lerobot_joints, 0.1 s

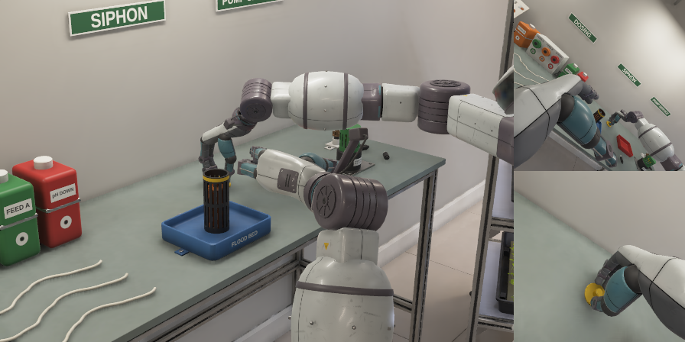R joints 121 61 -86 72 63 -60 43, 911 -605 39, 0 0 -100, 90 -44 0, 29, tips 21 33 153, 30 83 155, 6 83 155. L joints 72 17 -23 142 39 -77 96, 588 -80 299, 9 -97 -23, -100 -8 -5, 119, tips 21 14 152, 30 -130 154, 6 -130 154. Torso joints 285. Base. Camera 315 1092 747, 26 -90 -36, -96 -28 0
{"right_j1.pos": 120.7, "right_j2.pos": 61.5, "right_j3.pos": -85.6, "right_j4.pos": 71.8, "right_j5.pos": 63.3, "right_j6.pos": -60.3, "right_j7.pos": 43.0, "right_grip.pos": 24, "right_thumb_x.pos": 21.2, "right_thumb_y.pos": 33.3, "right_thumb_z.pos": 153.1, "right_index_x.pos": 29.9, "right_index_y.pos": 82.7, "right_index_z.pos": 154.7, "right_middle_x.pos": 6.0, "right_middle_y.pos": 82.5, "right_middle_z.pos": 154.7, "left_j1.pos": 71.8, "left_j2.pos": 16.9, "left_j3.pos": -22.9, "left_j4.pos": 142.3, "left_j5.pos": 38.5, "left_j6.pos": -76.6, "left_j7.pos": 95.8, "left_grip.pos": 100, "left_thumb_x.pos": 21.4, "left_thumb_y.pos": 13.5, "left_thumb_z.pos": 151.9, "left_index_x.pos": 29.9, "left_index_y.pos": -129.6, "left_index_z.pos": 153.6, "left_middle_x.pos": 5.8, "left_middle_y.pos": -130.1, "left_middle_z.pos": 154.5, "t1.pos": 284.6, "forward.pos": 0.0, "left.pos": 0.0, "turn_left.pos": 0.0}

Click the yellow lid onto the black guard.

{"right_j1.pos": 120.7, "right_j2.pos": 61.5, "right_j3.pos": -87.0, "right_j4.pos": 71.7, "right_j5.pos": 63.4, "right_j6.pos": -59.0, "right_j7.pos": 43.7, "right_grip.pos": 24, "right_thumb_x.pos": 21.6, "right_thumb_y.pos": 33.4, "right_thumb_z.pos": 152.8, "right_index_x.pos": 29.9, "right_index_y.pos": 82.4, "right_index_z.pos": 154.0, "right_middle_x.pos": 6.1, "right_middle_y.pos": 82.7, "right_middle_z.pos": 155.2, "left_j1.pos": 72.0, "left_j2.pos": 16.9, "left_j3.pos": -22.9, "left_j4.pos": 142.3, "left_j5.pos": 38.5, "left_j6.pos": -76.7, "left_j7.pos": 95.9, "left_grip.pos": 100, "left_thumb_x.pos": 21.3, "left_thumb_y.pos": 13.5, "left_thumb_z.pos": 151.9, "left_index_x.pos": 29.9, "left_index_y.pos": -129.5, "left_index_z.pos": 153.6, "left_middle_x.pos": 5.8, "left_middle_y.pos": -130.1, "left_middle_z.pos": 154.5, "t1.pos": 283.5, "forward.pos": 0.0, "left.pos": 0.0, "turn_left.pos": 0.0}
